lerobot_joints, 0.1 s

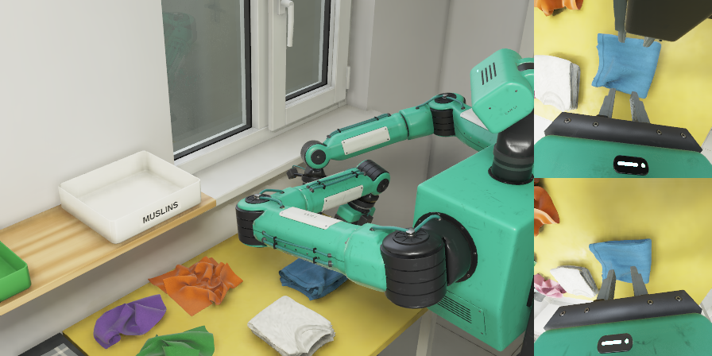R joints 87 24 -103 84 107 -71 -132, 597 -42 896, -22 23 -95, 10 -96 -26, 28. L joints 78 4 -95 97 68 -103 97, 498 -50 896, 17 29 -94, 9 -96 -27, 28. Torso joints 650. Base. Camera -443 1051 1907, 65 -58 -49, -67 -75 0
{"right_j1.pos": 87.0, "right_j2.pos": 23.7, "right_j3.pos": -102.5, "right_j4.pos": 83.8, "right_j5.pos": 107.3, "right_j6.pos": -71.3, "right_j7.pos": -132.4, "right_grip.pos": 25, "left_j1.pos": 77.8, "left_j2.pos": 4.3, "left_j3.pos": -94.6, "left_j4.pos": 97.0, "left_j5.pos": 68.1, "left_j6.pos": -103.3, "left_j7.pos": 96.9, "left_grip.pos": 25, "t1.pos": 650.0, "forward.pos": 0.0, "left.pos": 0.0, "turn_left.pos": 0.0}

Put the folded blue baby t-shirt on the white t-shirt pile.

{"right_j1.pos": 85.3, "right_j2.pos": 26.8, "right_j3.pos": -101.2, "right_j4.pos": 84.3, "right_j5.pos": 108.4, "right_j6.pos": -69.7, "right_j7.pos": -136.0, "right_grip.pos": 25, "left_j1.pos": 80.8, "left_j2.pos": 0.1, "left_j3.pos": -99.0, "left_j4.pos": 92.7, "left_j5.pos": 71.4, "left_j6.pos": -102.1, "left_j7.pos": 97.6, "left_grip.pos": 25, "t1.pos": 651.0, "forward.pos": 0.0, "left.pos": 0.0, "turn_left.pos": 0.0}
